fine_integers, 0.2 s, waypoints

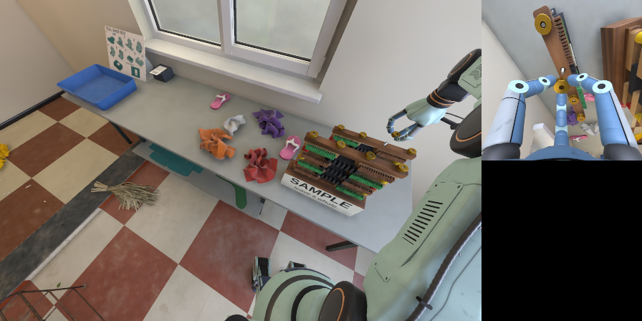R 552 -309 299, 5 0 -100, -34 94 -2, 23, tips 0 -19 146, 17 9 146, -17 9 145. Base. Camera 42 220 774, 54 8 -84, 14 -99 0
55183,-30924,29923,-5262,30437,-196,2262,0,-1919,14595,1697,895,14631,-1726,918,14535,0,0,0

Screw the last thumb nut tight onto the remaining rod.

55214,-30905,28722,-5280,30563,12,763,0,-1260,14311,830,388,14253,-866,366,14135,1,-1,0
